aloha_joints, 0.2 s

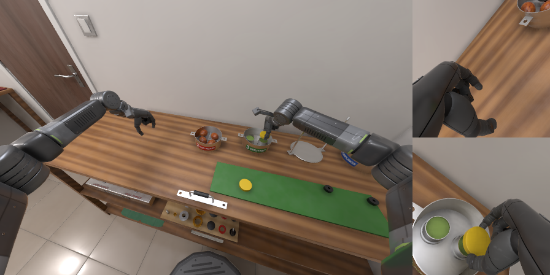R joints 81 55 -80 87 52 -68 58, 602 -365 79, -1 0 -100, 94 -35 0, 30, tips 15 15 124, 15 76 125, 6 45 65, -10 42 57, -22 42 52. L joints 85 34 -78 55 95 -58 -25, 671 226 98, 0 0 -100, -76 65 0, 35, tips 15 -12 124, 15 -81 125, 6 -43 74, -10 -40 66, -21 -39 60. Torso joints 264. Base. Head -6 39. Camera 111 -9 539, 73 -8 -68, -10 -99 1
[1.489, 0.596, -1.353, 0.960, 1.650, -1.013, -0.434, 0.37, 0.015, -0.012, 0.124, 0.015, -0.081, 0.125, 0.006, -0.043, 0.074, -0.010, -0.040, 0.066, -0.021, -0.039, 0.060, 1.422, 0.961, -1.400, 1.513, 0.913, -1.181, 1.011, 0.31, 0.015, 0.015, 0.124, 0.015, 0.076, 0.125, 0.006, 0.045, 0.065, -0.010, 0.042, 0.057, -0.022, 0.042, 0.052, 0.264, 0.000, 0.000, 0.000, -0.102, 0.683]

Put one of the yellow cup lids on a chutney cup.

[1.489, 0.595, -1.353, 0.959, 1.651, -1.013, -0.435, 0.37, 0.015, -0.012, 0.124, 0.015, -0.082, 0.125, 0.006, -0.044, 0.074, -0.010, -0.040, 0.066, -0.021, -0.039, 0.060, 1.417, 0.962, -1.400, 1.516, 0.907, -1.177, 1.015, 0.15, 0.015, 0.022, 0.123, 0.016, 0.069, 0.125, 0.006, 0.044, 0.065, -0.010, 0.042, 0.057, -0.022, 0.042, 0.052, 0.264, 0.000, 0.000, 0.000, -0.103, 0.683]
